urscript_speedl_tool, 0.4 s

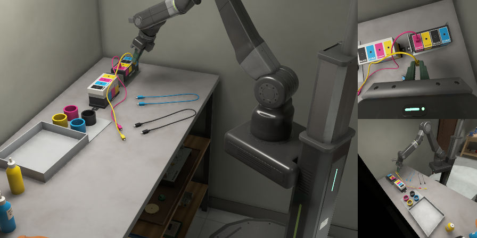R -178 828 1788, -39 90 20, 47 1 88, 11. Base. Camera 1810, 0 53 85, 100 -1 0

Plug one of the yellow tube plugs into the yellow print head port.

speedl(in_tool([0.126, 0.084, 0.081, 0.00, 0.65, -0.01]), a=5)
rq_move(255)
set_base([0.000, 0.000, 0.000])
